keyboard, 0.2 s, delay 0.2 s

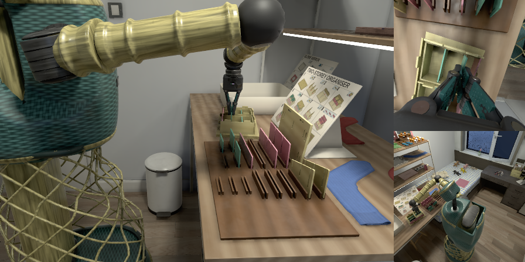R 152 357 1158, 1 100 -1, -99 1 12, 3. Base. Camera 460, 0 37 93, 100 -1 0

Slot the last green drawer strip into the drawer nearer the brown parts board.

> f5 x3
